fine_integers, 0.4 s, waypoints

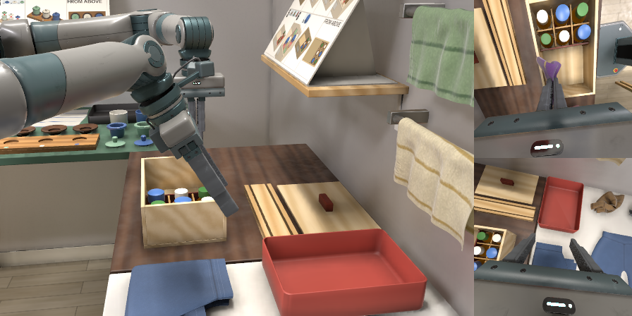R 594 -398 191, 50 0 -87, 0 -100 0, 90. L 591 -31 159, 0 0 -100, -100 1 0, 4. Base. Camera 476 -1122 532, 18 92 -35, 98 -19 0
59404,-39800,19130,30347,14,8104,9036,59055,-3083,15894,22152,-22276,-101,397,0,0,0

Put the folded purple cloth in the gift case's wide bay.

59415,-39795,19119,30344,17,8105,9036,58699,-3077,9133,22156,-22284,-13,70,0,-3,-2
